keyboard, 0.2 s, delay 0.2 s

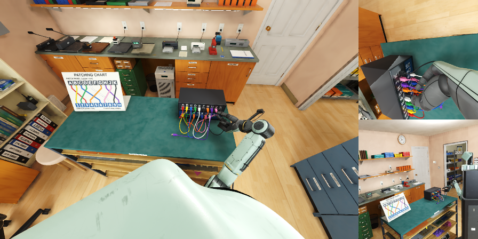R 250 577 483, -67 6 74, 15 99 5, 7, tips 20 37 149, 21 75 150, 8 52 90, -13 48 79. Base. Head 59 52. Camera 1606, 0 79 62, 100 0 0

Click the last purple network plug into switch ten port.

> a27 f1 s11 i2 q4 l6
